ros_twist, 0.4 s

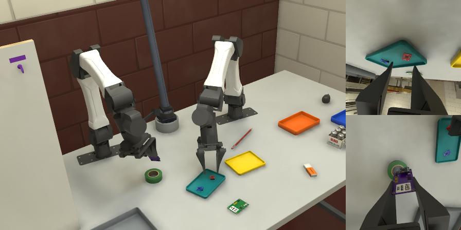R 292 -177 105, 12 24 -96, 78 57 24, 39. L 391 1 34, 59 -23 -78, 35 94 -1, 41. Camera 1344 -500 875, -81 32 -49, 40 91 -6

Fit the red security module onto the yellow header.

right_twist: {linear: {x: 0.000, y: -0.001, z: 0.000}, angular: {x: -0.01, y: 0.00, z: 0.00}}
right_gripper: {position: 0.029}
left_twist: {linear: {x: 0.005, y: -0.001, z: 0.002}, angular: {x: 0.00, y: -0.01, z: -0.01}}
left_gripper: {position: 0.031}
